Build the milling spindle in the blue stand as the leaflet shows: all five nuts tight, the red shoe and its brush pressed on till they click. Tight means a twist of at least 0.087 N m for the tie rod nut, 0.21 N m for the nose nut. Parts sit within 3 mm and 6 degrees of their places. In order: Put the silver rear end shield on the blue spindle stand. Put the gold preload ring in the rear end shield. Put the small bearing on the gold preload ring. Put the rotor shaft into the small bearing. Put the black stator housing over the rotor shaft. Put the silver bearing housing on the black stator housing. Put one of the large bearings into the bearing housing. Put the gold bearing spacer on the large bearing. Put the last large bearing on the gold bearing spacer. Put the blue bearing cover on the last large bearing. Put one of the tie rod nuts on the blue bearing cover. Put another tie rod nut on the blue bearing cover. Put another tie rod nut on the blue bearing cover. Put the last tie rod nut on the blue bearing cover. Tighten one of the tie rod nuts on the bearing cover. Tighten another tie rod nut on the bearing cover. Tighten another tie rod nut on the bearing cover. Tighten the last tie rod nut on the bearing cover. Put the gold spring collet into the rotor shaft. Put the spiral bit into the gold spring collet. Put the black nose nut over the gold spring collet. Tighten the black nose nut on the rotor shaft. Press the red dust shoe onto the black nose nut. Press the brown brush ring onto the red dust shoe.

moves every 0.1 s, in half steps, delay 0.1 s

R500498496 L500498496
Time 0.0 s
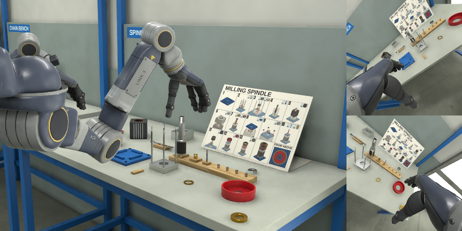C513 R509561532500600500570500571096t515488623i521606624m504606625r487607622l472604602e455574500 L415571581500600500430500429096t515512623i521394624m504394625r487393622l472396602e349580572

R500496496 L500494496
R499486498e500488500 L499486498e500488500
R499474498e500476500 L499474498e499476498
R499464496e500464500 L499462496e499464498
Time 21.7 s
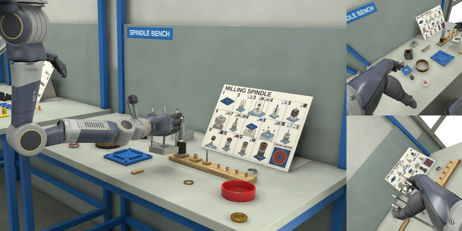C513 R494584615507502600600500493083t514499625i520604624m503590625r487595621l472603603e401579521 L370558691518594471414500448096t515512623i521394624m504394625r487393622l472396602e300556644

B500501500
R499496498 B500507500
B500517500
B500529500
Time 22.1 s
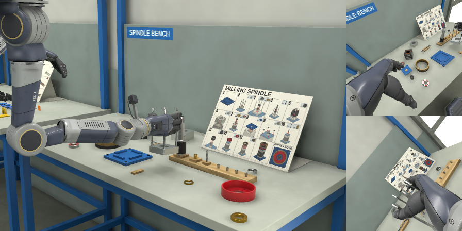C513 R494584615507501600600500493083t514499625i520604624m503590625r487595621l472603603e400579522 L370558691517594471414500448096t515512623i521394624m504394625r487393622l472396602e299556645

B499540500
B499549500
Rt500536499i500480504 B500554501
B500556501
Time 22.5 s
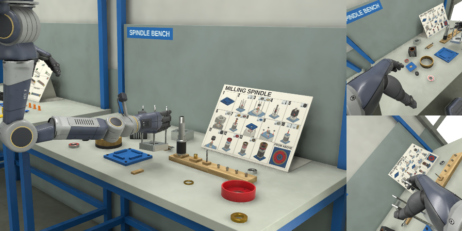C513 R479583629507501600600500493082t514500625i520604624m503590625r487595621l472603603e384579537 L355558705518594471414500448096t515512623i521394624m504394625r487393622l472396602e283556660

B499554500
B499550500
B500543500
B500534500
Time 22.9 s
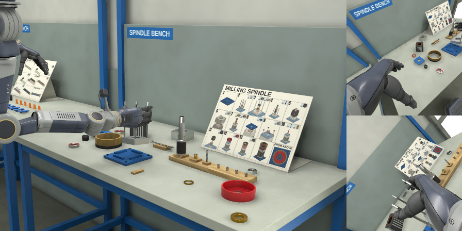C513 R462583645507502600600500493082t514499625i520603625m503589625r487594621l472603603e368579553 L338558721518594471414500448096t515512623i521394624m504394625r487393622l472396602e267556676

B500523500
B500511500
hold
hold
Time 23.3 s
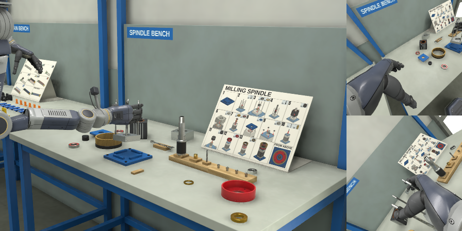C513 R456583651507502600600500493082t514499624i520603625m503589625r487594621l472603603e364579557 L332558727518594471414500448096t515512623i521394624m504394625r487393622l472396602e263556680

hold
hold
hold
hold
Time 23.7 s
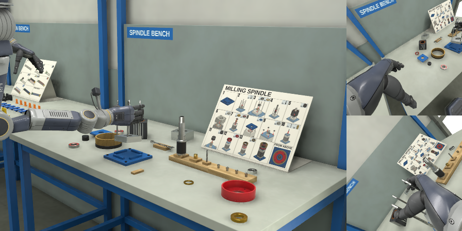C513 R457583650507501600600500493082t514499624i520603625m503589625r487594621l472603603e364579557 L333558726518594471414500448096t515512623i521394624m504394625r487393622l472396602e263556680

hold
hold
hold
R501508485
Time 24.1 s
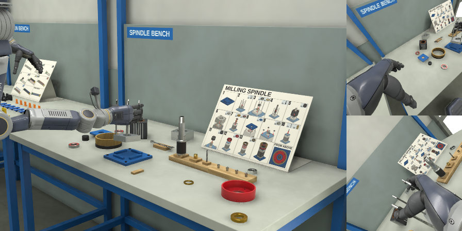C513 R457583651507501600600500493082t514499624i520603625m503589625r487594621l472603603e363579557 L332558726518594471414500448096t515512623i521394624m504394625r487393622l472396602e263556680

R499518475498502501500
R499524475498504501500
R500526483t501536499m502485499r501489501
R500526489
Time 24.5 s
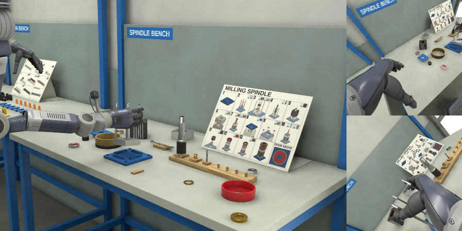C513 R457588647509502600600500491082t514499624i520603625m503589625r487594621l472603603e360579558 L332558726518594471414500448096t515512623i521394624m504394625r487393622l472396602e263556680

R502522493
R501512497
R499502498
hold
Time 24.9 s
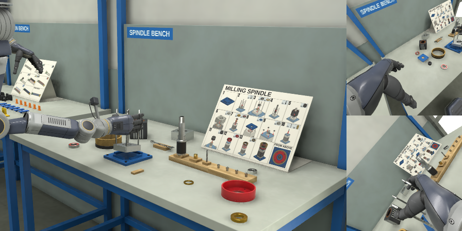C513 R457592646509502600600500491082t514499624i520603625m504589625r486594622l472603603e361579558 L333558726518594471414500448096t515512623i521394624m504394625r487393622l472396602e263556680

hold
R495502498505498496500
R493506498511496489500
R493506498513496489500t502536499i499482503r501490501
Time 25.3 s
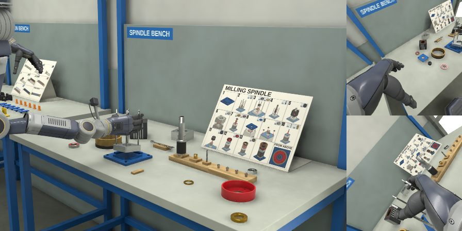C513 R457592646508500600600499492082t514500624i520603625m504589625r486594622l472603603e362579558 L332558726518594471414500448096t515512623i521394624m504394625r487393622l472396602e263556680

R496504495510498492500
hold
R499498496501500497500
hold
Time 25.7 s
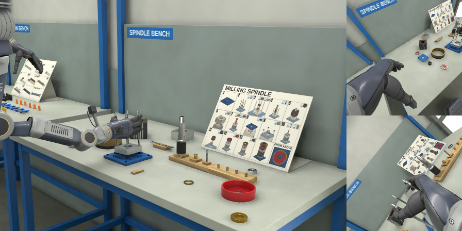C513 R456594646506492600600494493081t515500624i520602625m503589625r486594622l472603603e365579557 L333558726518594471414500448096t515512623i521394624m504394625r487393622l472396602e263556680

hold
R500498494503502503500
R503498490508506505500
R502496489508506505500
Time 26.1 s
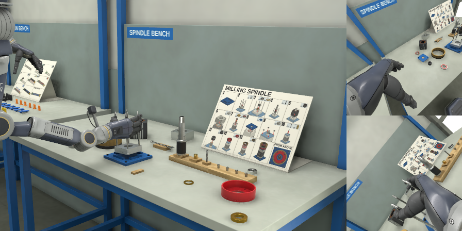C513 R456593645508490599600495492081t515500624i520602625m503589625r486594622l472603603e365579557 L332558726518594471414500448096t515512623i521394624m504394625r487393622l472396602e263556680

R501496491506506504500
hold
hold
hold
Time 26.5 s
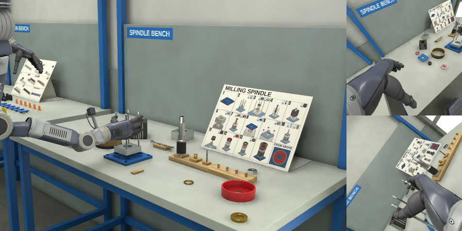C513 R457593644511487598599497488081t515500624i520602625m503589625r486594622l472603603e364579557 L332558726518594471414500448096t515512623i521394624m504394625r487393622l472396602e263556680

R501500497t499536499i500483503r502490501
R501502497
R499504498
R499506498
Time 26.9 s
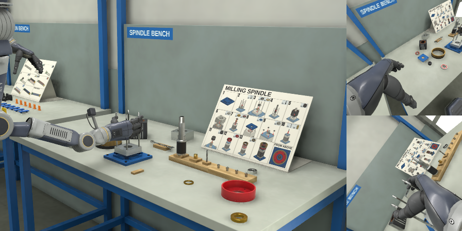C513 R457594644511487598599497488081t515500624i520602625m504589625r487594622l472603603e365579557 L332558726518594471414500448096t515512623i521394624m504394625r487393622l472396602e263556680

R499508498
R499508498
R499508498
R499508496
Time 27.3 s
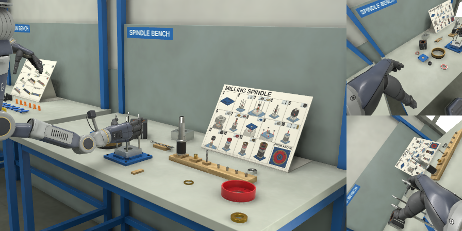C513 R457596644511487598599497488081t515500624i520602625m504589625r487594622l472603603e366579556 L332558726518594471414500448096t515512623i521394624m504394625r487393622l472396602e263556680

hold
R499498498
hold
hold
R499500498502500499500t500527501i500488503m501489500r501493501
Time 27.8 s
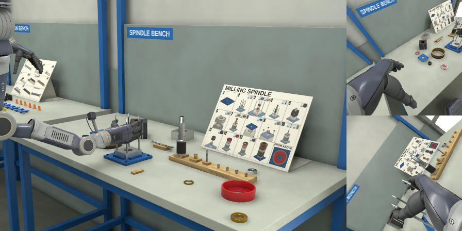C513 R457597644512487598599498488081t515500624i520602625m504589625r487594622l472603603e366579556 L332558726518594471414500448096t515512623i521394624m504394625r487393622l472396602e263556680

Rt500509501i500496501m500496500r500497500
R497500499500500500500t500499500i500501500m500501500r500501500l500501499
Rt499499500i500501500m500501500r500502500l500502498
Rt499499500i500502500m500502500r500503500l500504497
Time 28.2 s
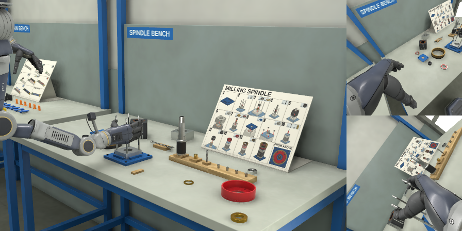C513 R457597644512486598599498488085t515497624i520604624m503591626r487595622l472603603e367579557 L332558726518594471414500448096t515512623i521394624m504394625r487393622l472396602e263556680

Rt499498501i500502500m500503500r500504500l500505497
Rt500490498i500508495m501517498r501512499l500512492
Rt500481492i500515489m501526493r501517495l498516485
Rt498482490i501516488m501521494r501514495l499512489
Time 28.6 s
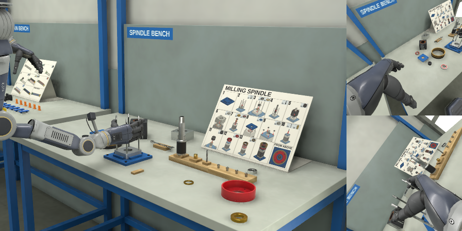C513 R457597644512486598599498488096t515489623i520611622m504602625r487605621l472613596e366579557 L332558726518594471414500448096t515512623i521394624m504394625r487393622l472396602e263556680

Rt500489494m500510496r500509495l499505495
R500498496t500499499i501499500m500501499l501498502
R500498496t501503502i500492506l501495505
Rl501496505
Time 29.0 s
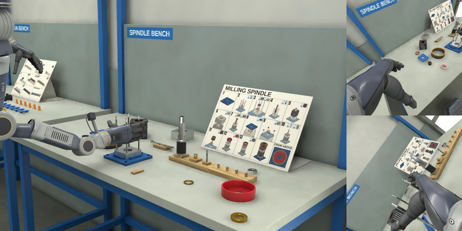C513 R457597644512486598599497488096t515476617i521623613m504617620r487617616l471620589e366579557 L332558726518594471414500448096t515512623i521394624m504394625r487393622l472396602e263556680

Rl500496504
Rt501501500l501496504
hold
hold
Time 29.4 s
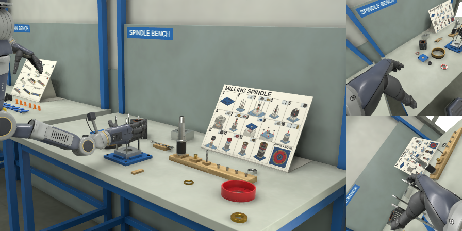C513 R457597644512486598599498488096t515478618i521616618m504617620r487617615l472613596e366579557 L332558726518594471414500448096t515512623i521394624m504394625r487393622l472396602e263556680

R500478494
R499456492
R500442489
R501438485
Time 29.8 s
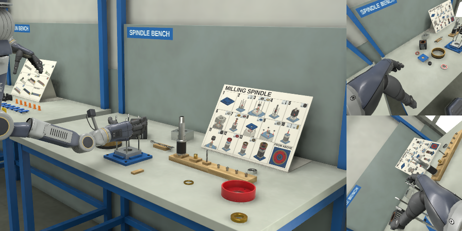C513 R457591643512486598599498488096t516478617i521616618m504617620r487617615l472614595e362579558 L332558726518594471414500448096t515512623i521394624m504394625r487393622l472396602e263556680

R511432472
R519428461500500500500
R523436459491496499500
R523446464482492498500
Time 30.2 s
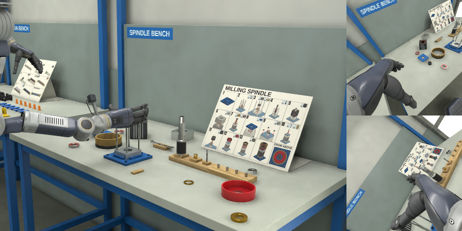C513 R459579639512487598599498488096t516478617i521616618m504617620r487617615l472614595e358579559 L332558726518594471414500448096t515512623i521394624m504394625r487393622l472396602e263556680

R521458471473488497500
R521468475465486498500
R519476478459484498500
R519478478454482498500
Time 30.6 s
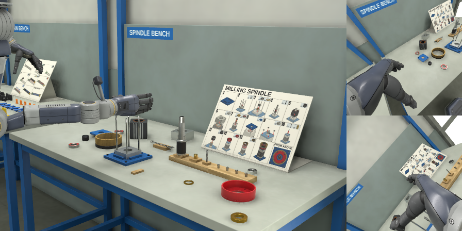C513 R464569632502510600600494499096t516478617i521616618m504617620r487617615l472614595e365579558 L332558726518594471414500448096t515512623i521394624m504394625r487393622l472396602e263556680

R519478478452482499500
R519476478452484499500
R520476480454484496500
R518478480456482497500
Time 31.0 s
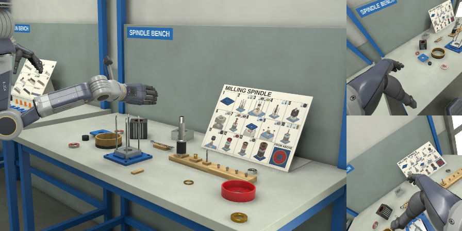C513 R468566627490543590599495514096t516478617i521616618m504617620r487617615l472614595e382577554 L332558726518594471414500448096t515512623i521394624m504394625r487393622l472396602e263556680

R515480484461484498500
R512482487469488497500
R507486491476490498500
R504490494483494500500
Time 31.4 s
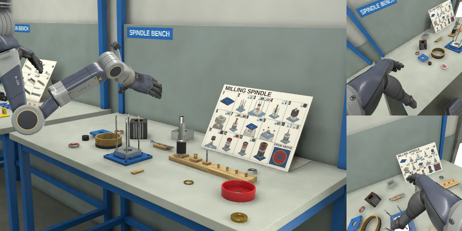C513 R471563623482566573597498525096t516478617i521616618m504617620r487617615l472614595e396572550 L333558726518594471414500448096t515512623i521394624m504394625r487393622l472396602e263556680

R502494495491496499500
hold
hold
R499498498500500500500
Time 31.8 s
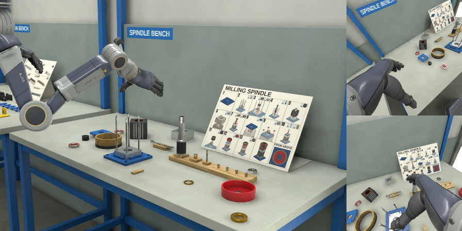C513 R472562623480570568596500528096t516478617i521616618m504617620r487617615l472614595e399571550 L332558726518594471414500448096t515512623i521394624m504394625r487393622l472396602e263556680

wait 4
R497500499
hold
hold
hold
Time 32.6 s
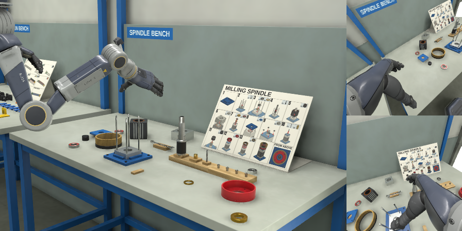C513 R471562623480570568596500528096t516478617i521616618m504617620r487617615l472614595e399571550 L332558726518594471414500448096t515512623i521394624m504394625r487393622l472396602e263556680

Rm500499500
Rt501501501i498497502m500485502r500493502l500499501
Rt501505503i496494504m500454494r500461502l501482510
Rt501509505i495491505m501434470r501430480l504447507
Rt499510505i496492504m502446456r502434454l506429481
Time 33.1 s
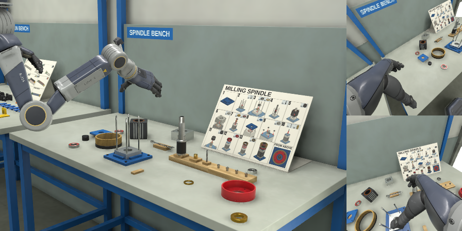C513 R471562623480570568596500528096t516480619i518613621m504585619r488593619l473603602e399571550 L332558726518594471414500448096t515512623i521394624m504394625r487393622l472396602e263556680

Rm502473462r499464453l505447455
Rt499502501m501493481r500490473l502477461
Rr502499490l501498479
Rr501500495l500500494
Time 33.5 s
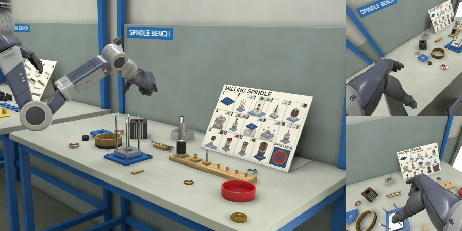C513 R471562623480570568596500527072t516488623i515606624m506544575r489540570l478538563e399571550 L332558726518594471414500448096t515512623i521394624m504394625r487393622l472396602e263556680

Rl500501497 B501497500
Rr500500498l501500498 B502489500
Rl501500499 B505476500
R506502493 B507462500
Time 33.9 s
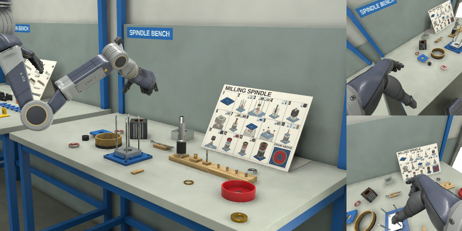C513 R474561621481571568596500528072t516488623i515606624m506543575r490540566l479539560e403571547 L335558725518594471414501448096t515512623i521394624m504394625r487393622l472396602e267556677

B510451500
B511445500
B511442500
B511443500
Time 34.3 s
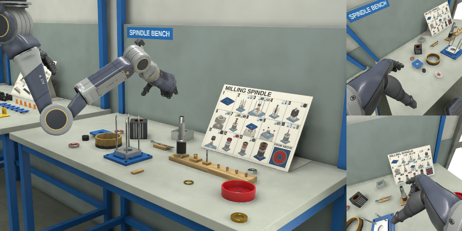C513 R497562607480570568596500527072t515488623i515606624m506543575r490540566l479539560e423571534 L358558710517594471414500449096t515512623i521394624m504394625r487393622l472396602e287556664

B510448500
B509456500
B507466500
B504478501
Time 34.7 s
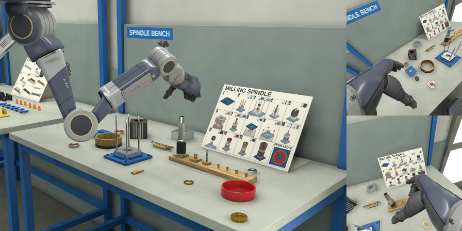C513 R513562596480570569596500528072t515488623i515606624m506543575r490540566l479539560e440571523 L374558699517594472414500448096t515512623i521394624m504394625r487393622l472396602e304556653

hold
hold
hold
hold
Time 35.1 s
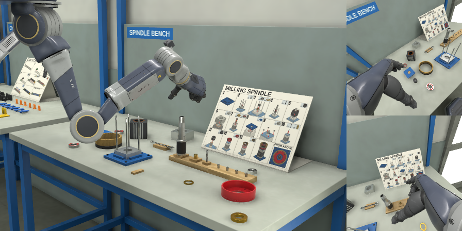C513 R514562595480570568596500528072t515488623i515606624m506543575r490540566l479539560e442571522 L375558698518594471414500448096t515512623i521394624m504394625r487393622l472396602e305556652

hold
hold
hold
hold
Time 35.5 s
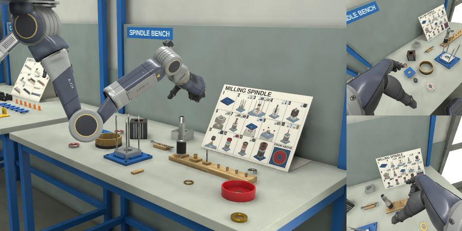C513 R515562595480570568596500528072t515488623i515606624m506543575r490540566l479539560e442571522 L375558698518594471414500448096t515512623i521394624m504394625r487393622l472396602e305556652

hold
hold
R499518485t500510502i500495502
R501542470t500517502i500488502
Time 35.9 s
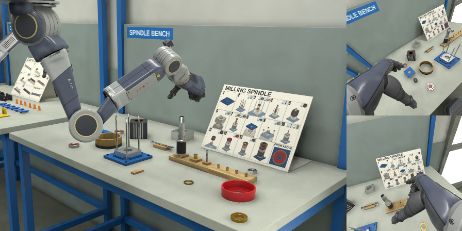C513 R514562595480570568596500528072t516488623i515606624m506543575r490540566l479539560e442571522 L375558698518594471414500448096t515512623i521394624m504394625r487393622l472396602e305556652

R505562456
R504574449t500510500i500488500
R503580445t500509499i500490499
R503580445t500510500i500489500
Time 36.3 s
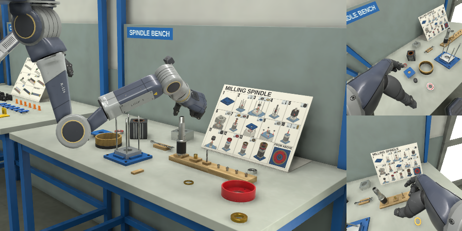C513 R515579584480570568596500528045t516507625i515589625m506543575r490540566l479539560e431575522 L375558698518594471414500448096t515512623i521394624m504394625r487393622l472396602e305556652

R503582452t500512500i500488500
R502580459t500504500i500494500m500500499
R502578471t500516498i501483498m500500497r500501498l500501498
R500576483497502499500t500502500i500497500m500500499r500501500l500501500
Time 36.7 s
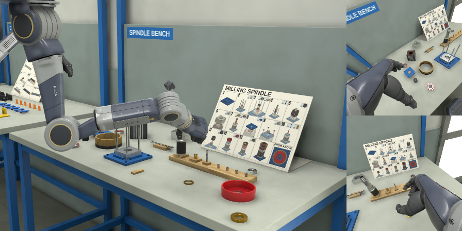C513 R516597576480570568596500528028t516517624i515576625m506543574r490540566l479539559e426577523 L375558698518594471414500448096t515512623i521394624m504394625r487393622l472396602e305556652

R499574492t500499500m500500501
R499572498t499495501r500500501l500500501
R499572498500500500500
R499570498e504498494
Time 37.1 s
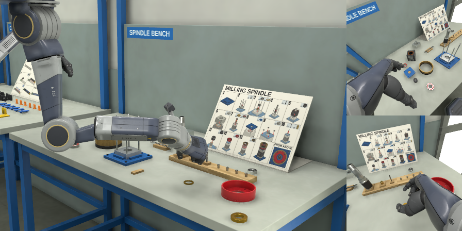C513 R516611575481571568596500527027t515518625i515575625m506543574r490541566l479540560e424577524 L375558698518594471414500448096t515512623i521394624m504394625r487393622l472396602e305556652

R499558498
R499544496
R499524498
hold
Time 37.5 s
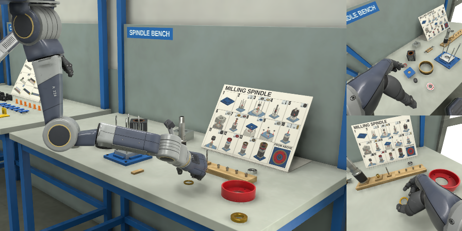C513 R516623575481571568596500527027t515518625i515576625m506543575r490541566l478540560e425577524 L375558698518594471414500448096t515512623i521394624m504394625r487393622l472396602e305556652

hold
hold
R499516498
R502532499
R502534499
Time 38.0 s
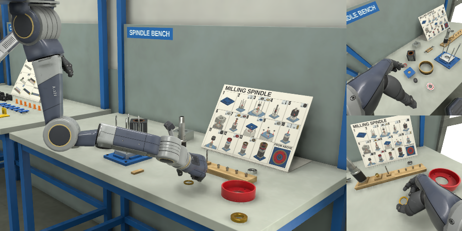C513 R516626575481571568596500527027t515518625i515576625m506543575r490541566l478540560e426577524 L375558698518594471414500448096t515512623i521394624m504394625r487393622l472396602e305556652

R499526498
R499514498
hold
R497500499t500501499
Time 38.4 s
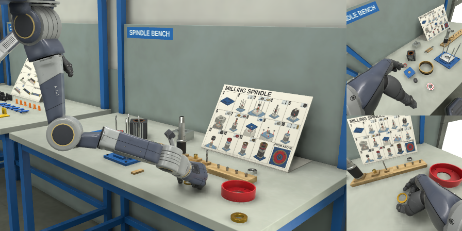C513 R516630575481571568596500527027t515518625i515576625m506543575r490541566l478540560e427576524 L375558698518594471414500448096t515512623i521394624m504394625r487393622l472396602e305556652

Rt500507499i500496500
R499500498i500495500
Rt500505500
Rt500503500i500495500
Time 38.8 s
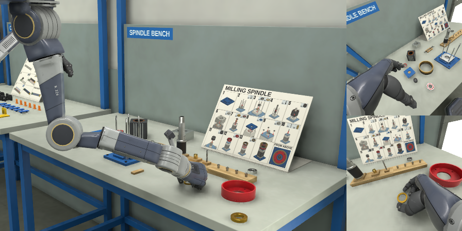C513 R516630575481571568596500527020t515523624i515572625m506543575r490541566l478540560e427576524 L375558698518594471414500448096t515512623i521394624m504394625r487393622l472396602e305556652

Rt500503500i500495500
Rt499503500i499495500
Rt499504500i499495500
Ri500495500
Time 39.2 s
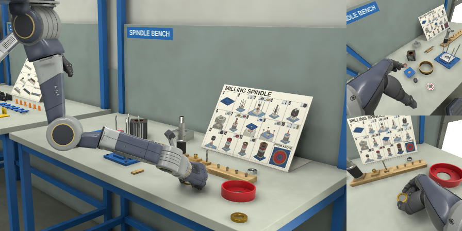C513 R516630575481571568596500527015t516526624i515568626m506543575r490541566l478540560e427576524 L375558698518594471414500448096t515512623i521394624m504394625r487393622l472396602e305556652

Rt500499500i500498500
Rt500505499i501493498m500500499r500500499l501500499
Rt500509498i501489497m500500497r500500497l501500497
Rt501511498i502489497
Rt500510498i501490498m500500497r500500497
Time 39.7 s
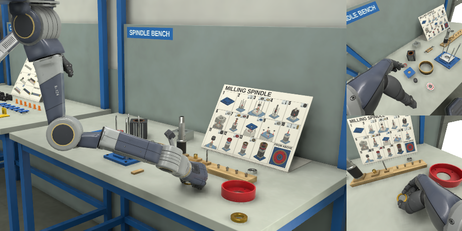C513 R516630575481571568596500527009t516529624i515562625m506543573r490541565l479540559e427576524 L375558698518594471414500448096t515512623i521394624m504394625r487393622l472396602e305556652

Rt500511497i501489497m500500497r500500497l500500498
Ri501488496m500500497l500500498
R497498499t501513496i502487495m500500497r500500497l500500498
R497488499t501514496i502486495m500500497r500500497l500501498
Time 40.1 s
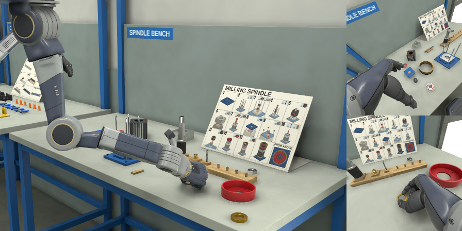C513 R516630575481571568596500527008t516530624i515562625m506544569r490540561l479540555e427576524 L375558698518594471414500448096t515512623i521394624m504394625r487393622l472396602e305556652

R499474498t501512496i502489496m500500497l501501498
R499462498t500508498i501494498m500500497r500501497l500501498
R499458498t500506498i501495498m500500497l500501498
R499462498m500501498
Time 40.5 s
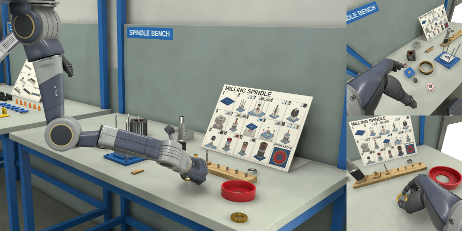C513 R516624575481571568596500527008t515529624i516562625m506544566r490541558l479541553e425577524 L375558698518594471414500448096t515512623i521394624m504394625r487393622l472396602e305556652

R499470498r499502500
R499482498
hold
hold
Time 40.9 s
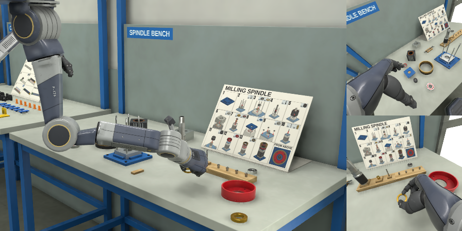C513 R516619575481571568596500527009t515529624i516562625m506545564r490542557l478541552e425577524 L375558698518594471414500448096t515512623i521394624m504394625r487393622l472396602e305556652

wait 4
R500498500
hold
hold
R499500498
